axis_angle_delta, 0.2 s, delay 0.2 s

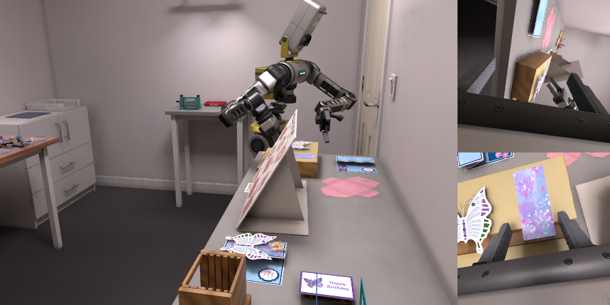R 244 -571 107, 58 17 -80, 28 -96 0, 71. L 305 -179 91, 39 -86 -34, 9 -33 94, 110. Base. Camera 757 -1913 488, -48 83 -28, 87 49 -2

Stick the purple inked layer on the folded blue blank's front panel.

right position: -0.3 -0.3 -0.6; rotation: -0.34 0.29 -0.90 0.6
left position: 0.0 0.0 0.0; rotation: 0.37 0.57 0.73 0.1
base: 0.0 0.0 0.0
